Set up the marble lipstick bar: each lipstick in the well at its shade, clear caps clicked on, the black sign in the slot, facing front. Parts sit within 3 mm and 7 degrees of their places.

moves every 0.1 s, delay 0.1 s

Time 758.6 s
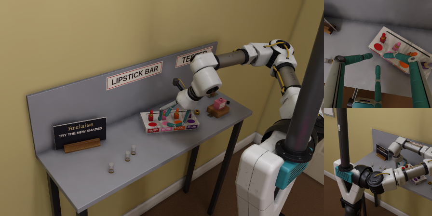C534 R523683506458585532587527542035t500476699i521512699m479512699e628609533

R453514445503489504500
R455514446502489504500
R457512449502490503500e443507486
R465509458501492503500e455506486
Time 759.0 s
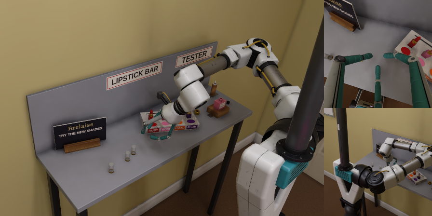C534 R507688489451582529579529554035t500476699i521512699m479512699e605609530

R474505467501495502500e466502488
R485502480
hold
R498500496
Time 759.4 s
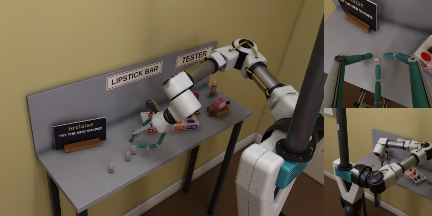C534 R498690479448581527576529558035t500476699i521512699m479512699e591610526

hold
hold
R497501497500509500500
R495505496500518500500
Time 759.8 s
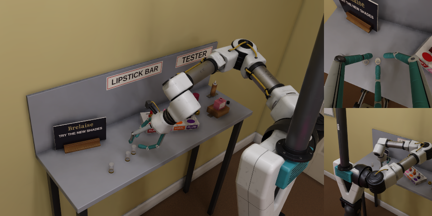C534 R498690479448581527576530558035t500476699i521512699m479512699e590610525

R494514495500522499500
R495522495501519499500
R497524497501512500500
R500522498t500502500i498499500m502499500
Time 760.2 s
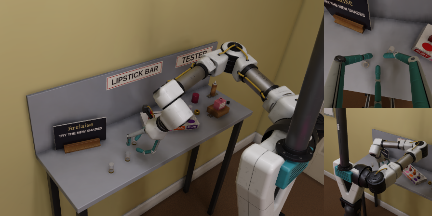C534 R497695478455581537587529540035t500476699i521512699m479512699e580612521

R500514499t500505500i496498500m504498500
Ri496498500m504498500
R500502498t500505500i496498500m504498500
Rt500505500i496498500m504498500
